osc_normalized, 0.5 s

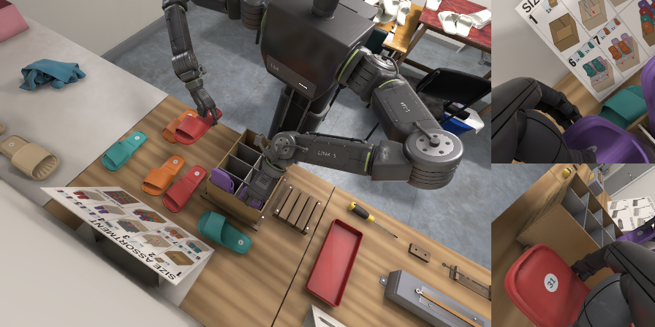R 321 -190 938, 17 9 -98, 0 100 9, 68, tips 13 1 104, 19 83 106, 5 82 105, -8 35 47, -18 35 43. L 468 152 998, -3 -7 -100, -99 -14 4, 25, tips 13 -20 105, 20 -57 106, 6 -57 105, -9 -35 49, -18 -34 44. Base. Camera 759 282 1690, -44 -26 -86, -65 75 11

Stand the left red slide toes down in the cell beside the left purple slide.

[0.313, 0.145, 0.353, 0.257, 0.034, -0.513, -0.34, 0.000, 0.000, 0.000, 0.000, 0.000, 0.000, 0.000, 0.000, 0.000, 0.000, 0.000, 0.000, 0.000, 0.000, 0.000, 0.019, -0.010, 0.321, -0.041, 0.015, 0.042, 0.23, 0.000, 0.000, 0.000, 0.000, 0.000, 0.000, -0.006, 0.002, 0.003, 0.001, 0.006, 0.028, 0.001, 0.004, 0.021, 0.000, 0.000, 0.000]
